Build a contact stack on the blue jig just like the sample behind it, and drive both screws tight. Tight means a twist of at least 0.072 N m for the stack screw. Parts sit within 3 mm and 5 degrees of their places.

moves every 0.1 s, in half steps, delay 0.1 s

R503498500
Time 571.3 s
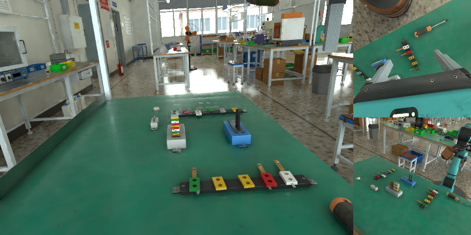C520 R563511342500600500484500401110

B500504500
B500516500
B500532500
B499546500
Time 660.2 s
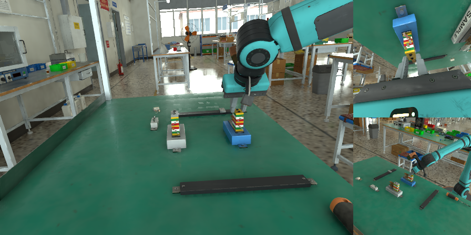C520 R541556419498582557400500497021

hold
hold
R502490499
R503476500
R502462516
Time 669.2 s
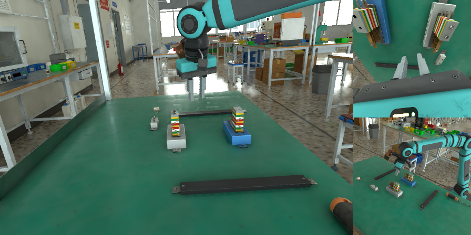C520 R509548433499598521409508460027

R385498553463378488500
R378498558477372493500
R379506563488368497500
R389530560497368500500
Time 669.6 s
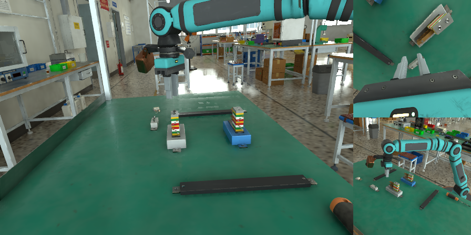C520 R489548443500600501458501409027

R407558549500370500500
R436578534500384500500
R463578518500404500500
R486560508501438502500
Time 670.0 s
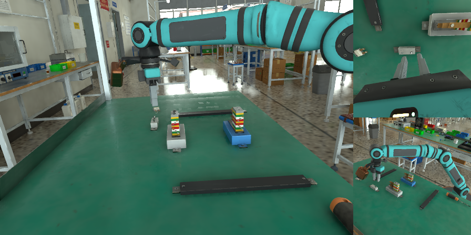C520 R474558451500600500530500404027

R497538502
R502518499
hold
R500500497500500500500
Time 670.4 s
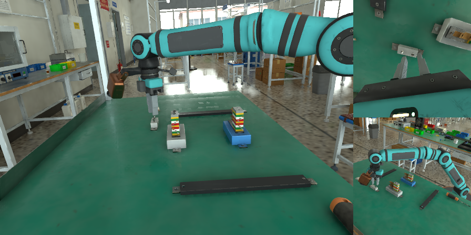C520 R473566452500600500548500412027

hold
hold
hold
R503496498
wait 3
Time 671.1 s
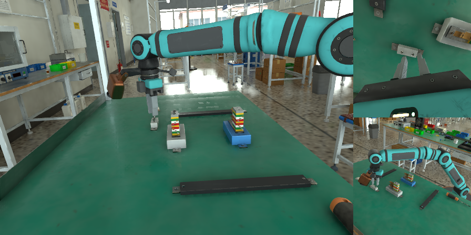C520 R473566451500600500548500412027

R502508496500500500491
R502518496
R502524496
R500522497
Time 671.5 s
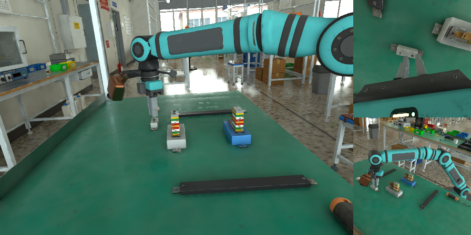C520 R473569451500600500548500412018

R502516499
R502510499
hold
hold
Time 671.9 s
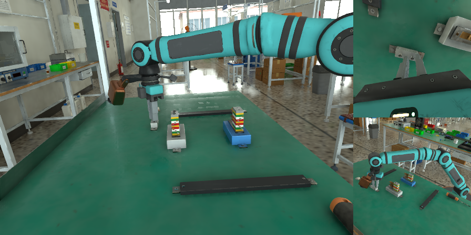C520 R473571451500600500548500412018

hold
R502498496500500500482
hold
hold
hold
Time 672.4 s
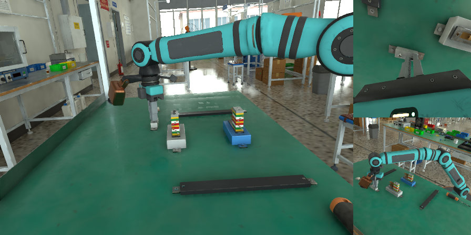C520 R473571451500600500548500412008

R502496499
R502488499
R502476499500498500500
R503450498500490500500
R506424495500480500500
R517394489500460500500
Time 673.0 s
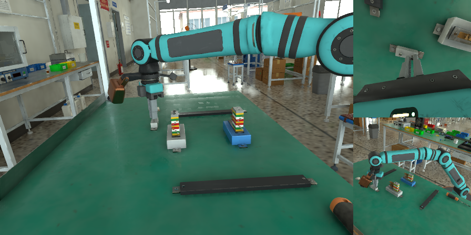C520 R473569451500600500550500413008

R535378480500440500500
R568392463500422500500
R598422447500410500500
R622456432500406500500
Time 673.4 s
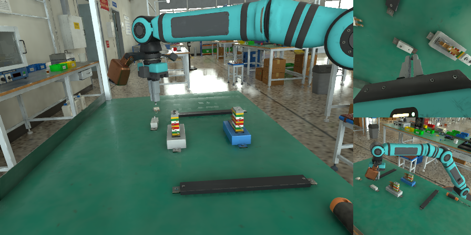C520 R480549448500600500578500437008

R632480426500404500500
R636492424500404500500
R638498424500404500500
R638498424499402498500
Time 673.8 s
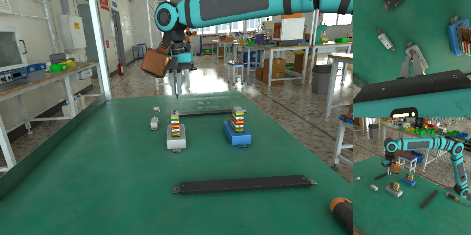C520 R501546436499600500599501488008

R638496424499404498500
R637496425500416497500
R631498427502432499500
R615500437502458499500
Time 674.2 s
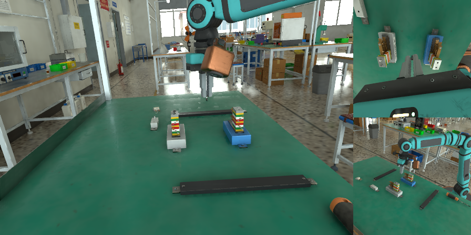C520 R522546425499600500593501536008

R594504448499478498500
R563506464499494498500
R540508477
R520506487
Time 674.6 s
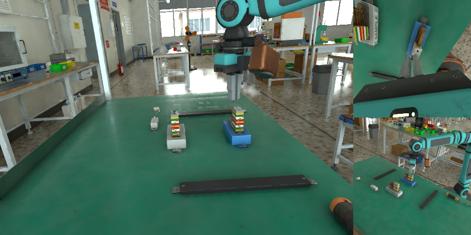C520 R539547416499600500585500553008

hold
hold
hold
hold
hold
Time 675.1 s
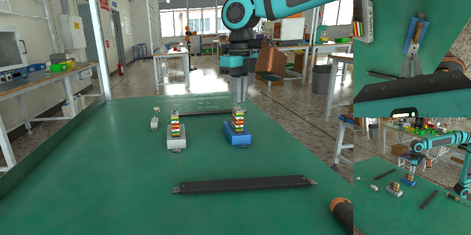C520 R541548414500600500585500553008

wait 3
R502498499
R502502499
R502506499
R502508499
R502508499
R502506499
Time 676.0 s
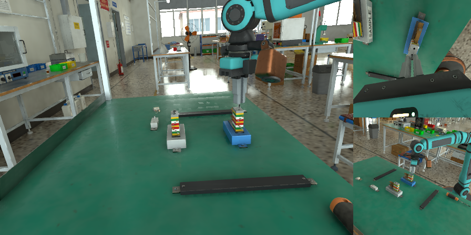C520 R541549414500600500585500553008

R500506497
R500504497
R500504497
R502504499
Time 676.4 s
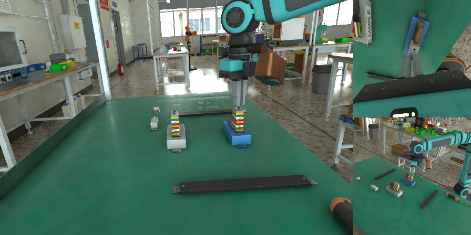C520 R541551414500600500585500553008

R502506499
R502508499
R502508499
R502498499
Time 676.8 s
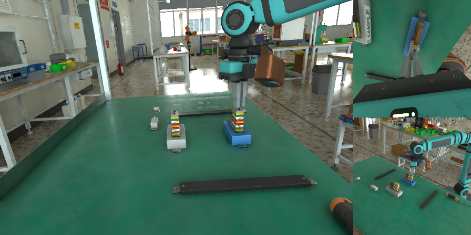C520 R541552414500600500585500553008

hold
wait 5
R502496496
hold
hold
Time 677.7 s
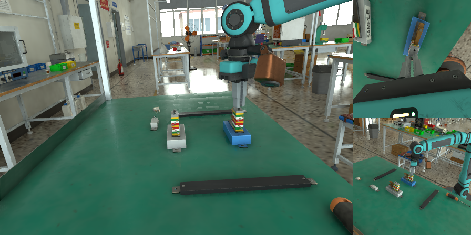C520 R541552414500600500585500553008

R502498496
R503500498
R503504498
R502504499
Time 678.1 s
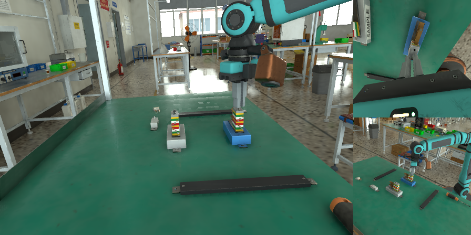C520 R541552414500600500585500553008

R500504497
hold
hold
hold
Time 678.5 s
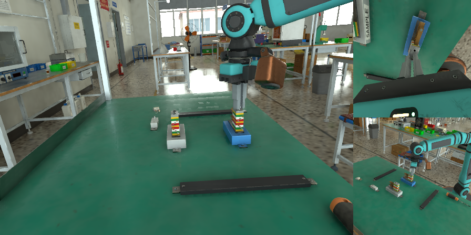C520 R541553414500600500585500553008

R502494499500500500510
R502492499500500500507
R503490498
R503490498
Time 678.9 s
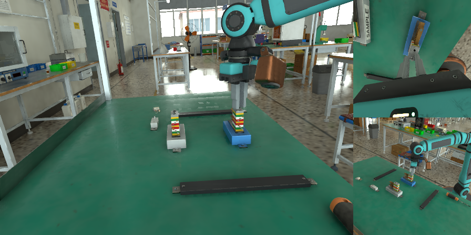C520 R541552414500600500585500553015

hold
hold
R500496497
hold
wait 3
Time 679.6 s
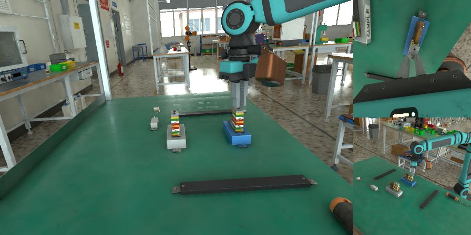C520 R541551414500600500585500553015

R502498499500500500485
hold
hold
hold
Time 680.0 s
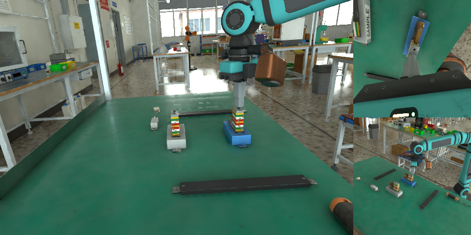C520 R541552414500600500585500553000

R503498498500492500500
R502498499500480500500
R502502499500474500500
R502508499
R502510499501516502500
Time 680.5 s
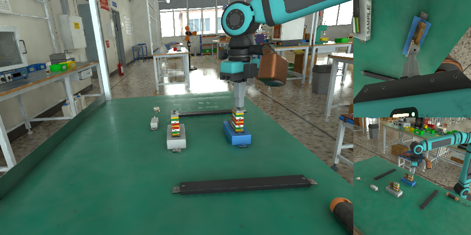C520 R541552414500600500579500561000

R503506498501568502500
R503506498500610500500
R502506499499634498500
R502506499499642498500
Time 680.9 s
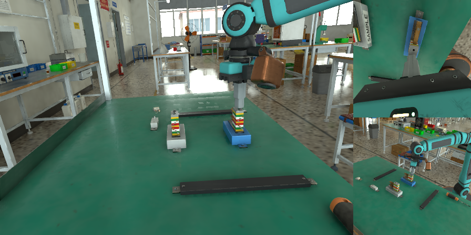C520 R541552414499600500596500527000

R502506499500644500500
R502506499500644500500
R502506499501644502500
R502506499501644502500
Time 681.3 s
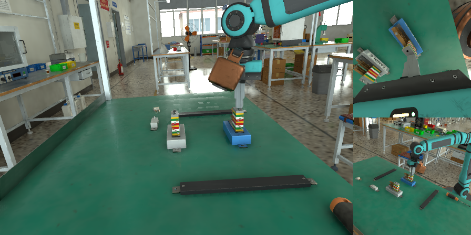C520 R541552414500600500590500457000

R502506499501644502500
R502506499500644500500
R502506499500644500500
R502506499500644500500
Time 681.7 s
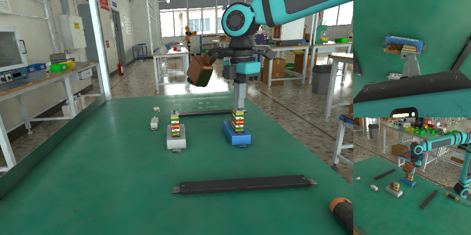C520 R541552414500600500528500404000

R502506499501644502500
R502506499502644499500
R502506499502644499500
R502506499502644499500
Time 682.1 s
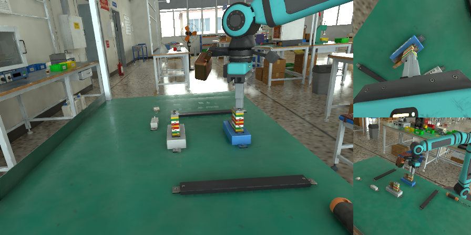C520 R541552414499600499448499415000

R503506500502644499500
R503506500500644500500
R503506500500644500500
R503506500500644500500
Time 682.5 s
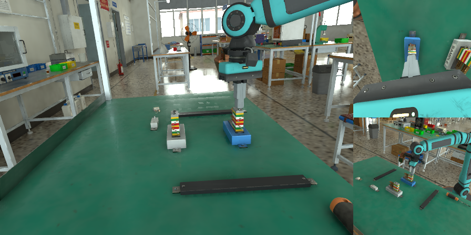C520 R541552414499600500400499492000

R503506500500644497500
R503506500500644497500
R503506500499644498500
R502506499499644498500
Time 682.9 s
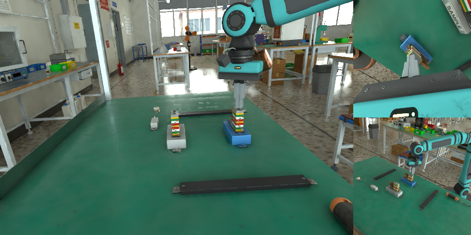C520 R541552414499600500420499560000

R502506499499644498500
R503506498499644498500
R503506498499630498500
R503506498500588500500
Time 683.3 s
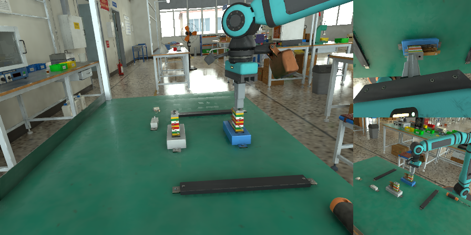C520 R541552414499600500491500600000

hold
hold
hold
hold
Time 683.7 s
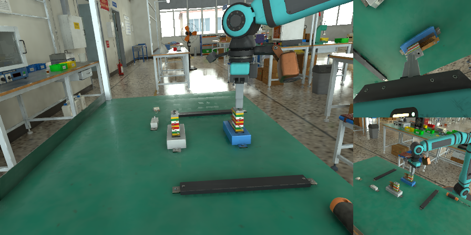C520 R541552414499600500529500596000

R503500498
R503494498499492498500
R502494499499454498500
R502494499500410500500
R502494499500376500500
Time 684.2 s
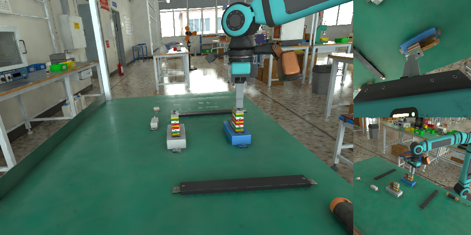C520 R541552414500600500516500599000

R503496498500362500500
R503496498500358500500
R502498499501358502500
R500496497501358502500
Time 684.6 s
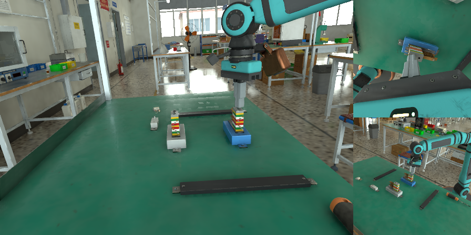C520 R541552414500600499441501581000

R500496497501358502500
R502496496503358500500
R502498499501358502500
R502498499501358502500
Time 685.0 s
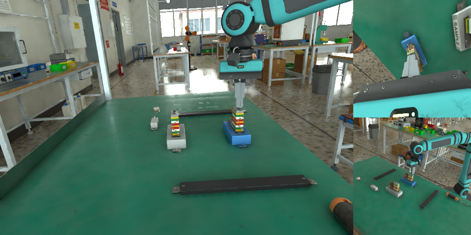C520 R541552414500600500400500500000

R502498499500358500500
R502498499500358500500
R503496498500358500500
R503496498501358502500
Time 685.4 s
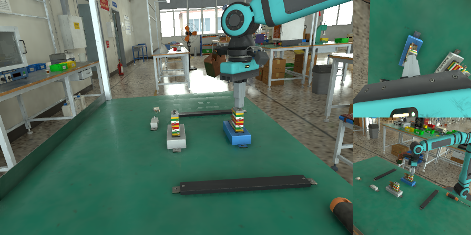C520 R541552414500600500426500433000

R503496498501358502500
R500498497501358502500
R500498497500358500500
R502498499500358500500
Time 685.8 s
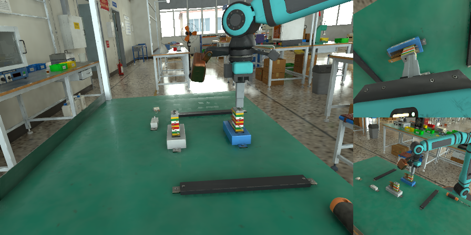C520 R541552414500600501510501400000

R502496499500358500500
R502496499500358500500
R502496499499358498500
R502498499499358498500
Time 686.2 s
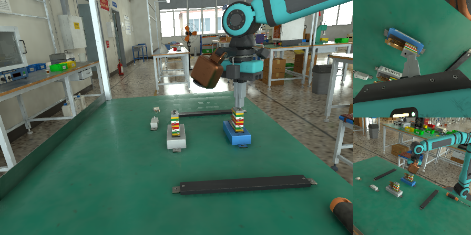C520 R541552414499600501574501432000

R502498499499358498500
R500498497500358500500
R500498497500358500500
R500498497500360500500
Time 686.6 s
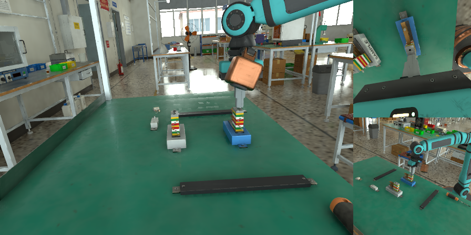C520 R541552414500600500598500519000

R502502499500392500500
R502506499500438500500
R503508498500510500500
R503506498500572500500
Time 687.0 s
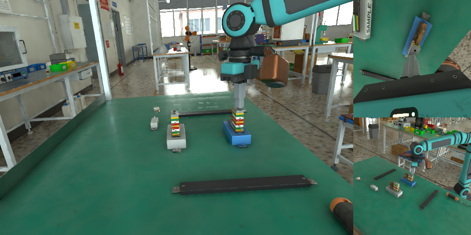C520 R541552414499600500580501560000

R503506498499618498500
R500506497499638498500
R500506497499644498500
R500506497500646500500
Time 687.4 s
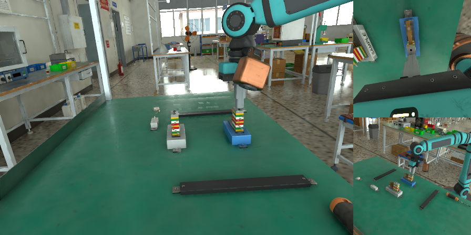C520 R541552414500600500600500493000

R502506499500646500500
R502506499501646502500
R502506499501644502500
R502506499501644502500
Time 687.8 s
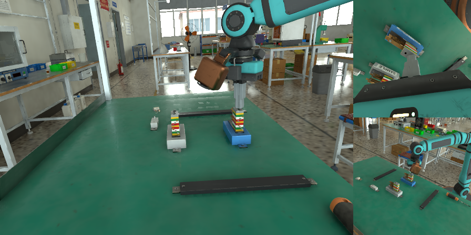C520 R541552414500600500569500428000

R502506499500644500500
R502506499500644500500
R500506500500644500500
R500506500502644499500
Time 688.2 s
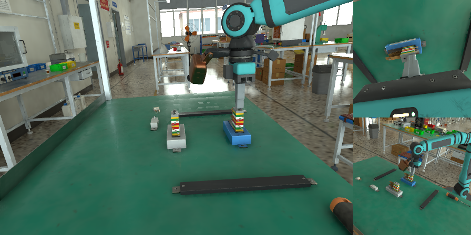C520 R541552414500600499483499401000

R502506499502646499500
R503506500502646499500
R503506500503646500500
R503506500502644499500
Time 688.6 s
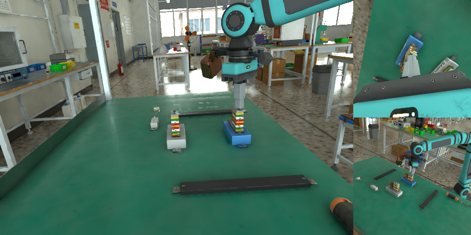C520 R541552414500600499422499438000

R503506500502644499500
R503506500500644500500
R503506500502644499500
R503506500499644498500
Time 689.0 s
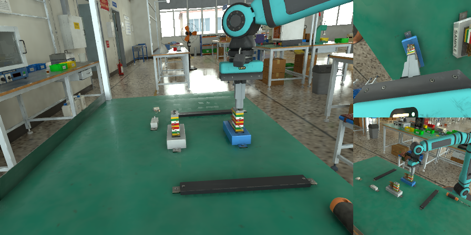C520 R541553414499600500401499516000

R503506500499644498500
R504506499499646498500
R504506499500646497500
R504506499500646497500
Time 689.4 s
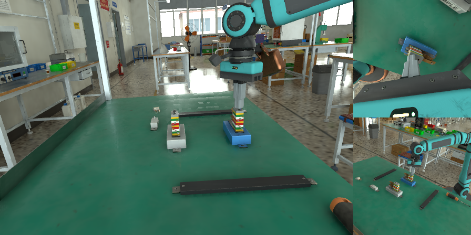C520 R541553414499600500446499584000

R503506498499644498500
R503506498499624498500
R503506498499580498500
hold
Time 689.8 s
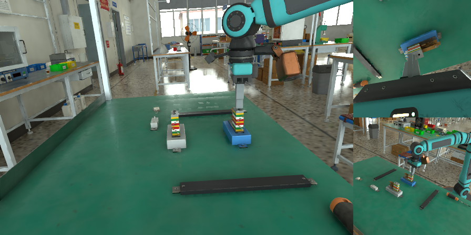C520 R541553414499600500520500598000

hold
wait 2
R503500498
R503494498500494500500
R503494498500454500500
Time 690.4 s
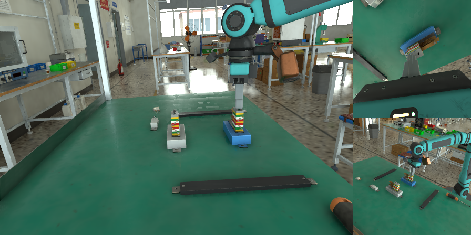C520 R541553414500600500529500596000

R503494498500410500500
R502494499500376500500
R502496499500362500500
R502496499500358500500
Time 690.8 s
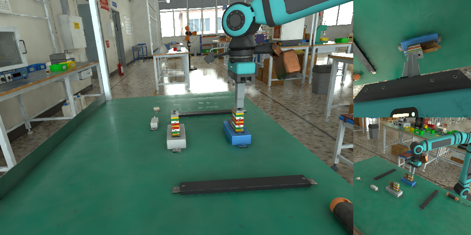C520 R541552414500600500489500599000

R500498497500358500500
R500498497501358502500
R500498497501358502500
R503496498501358502500
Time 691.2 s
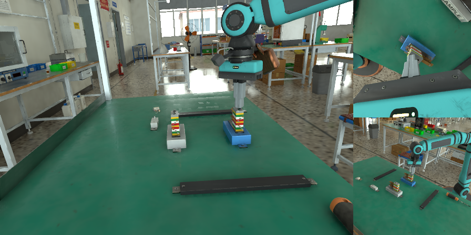C520 R541552414500600499413500550000

R503496498501358502500
R502496499501358502500
R502498499501358502500
R502498499501358502500
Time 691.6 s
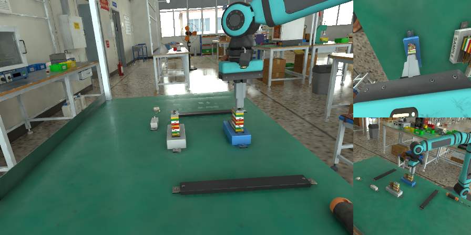C520 R541552414500600500405500469000

R503498498500358500500
R502496496500358500500
R500496497500358500500
R500496497501358502500
